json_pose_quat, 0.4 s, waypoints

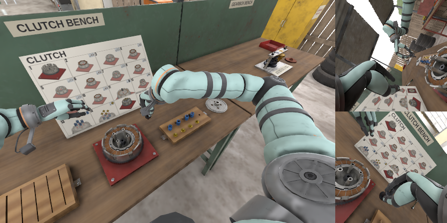R 461 -173 174, 1 -1 -100, 99 13 1, 6, tips 13 29 104, 20 49 105, 6 46 105. L 539 21 195, 31 -65 -70, 11 75 -65, 5, tips 13 -27 105, 13 -52 106, 6 -37 62. Base. Head -29 41. Camera 118 -42 550, 60 -37 -71, -48 -87 5
{"right": {"position": [0.461, -0.173, 0.174], "rotation": [0.007, 0.659, 0.752, 0.003], "gripper": 0.006, "thumb": [0.013, 0.029, 0.104], "index": [0.020, 0.049, 0.105], "middle": [0.006, 0.046, 0.105]}, "left": {"position": [0.539, 0.021, 0.195], "rotation": [0.165, -0.003, 0.922, -0.352], "gripper": 0.005, "thumb": [0.013, -0.027, 0.105], "index": [0.013, -0.052, 0.106], "middle": [0.006, -0.037, 0.062]}, "base": [0.000, 0.000, 0.000], "head": [-0.509, 0.708]}

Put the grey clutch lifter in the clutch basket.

{"right": {"position": [0.456, -0.065, 0.150], "rotation": [0.006, 0.659, 0.752, 0.004], "gripper": 0.000, "thumb": [0.014, 0.037, 0.102], "index": [0.019, 0.044, 0.104], "middle": [0.005, 0.044, 0.104]}, "left": {"position": [0.539, 0.022, 0.195], "thumb": [0.013, -0.028, 0.105], "middle": [0.005, -0.037, 0.062]}}
